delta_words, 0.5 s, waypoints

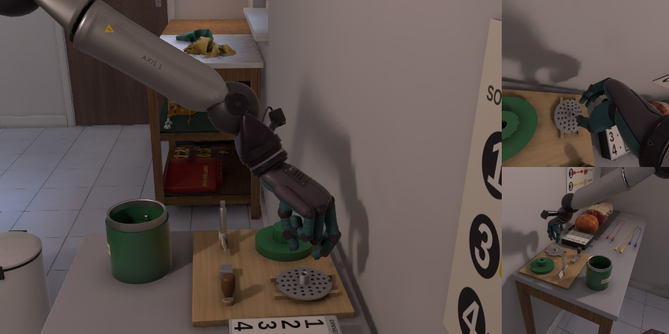R 84 425 738, 0 100 0, 91 0 -42, 23, tips 15 28 124, 24 66 125, 6 66 125, -10 40 66, -21 39 59. Camera 515, 0 37 93, 100 0 0

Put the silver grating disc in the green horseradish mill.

R left 2 down 50 tipaway 0 open 1t500500500i500500500m500500500r500500500l500500500
